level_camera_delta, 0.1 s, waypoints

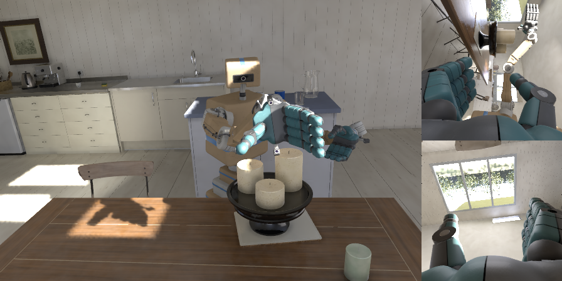R 151 288 747, -7 7 -100, 99 -12 -8, 156, tips 0 -96 180, 43 94 183, 14 94 183, -14 94 183, -43 94 183. L 545 596 1437, -75 5 -66, -3 -100 -5, 84, tips 0 57 180, 43 -53 184, 14 -53 184, -14 -53 184, -43 -53 184. Camera 736, -3 34 94, 100 7 0

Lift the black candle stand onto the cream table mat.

R568517523510493487499t500500499i500500500m500500500r500500500l500500500 L500500500500500500501t500499500i500499499m500500500r500500500l500499499
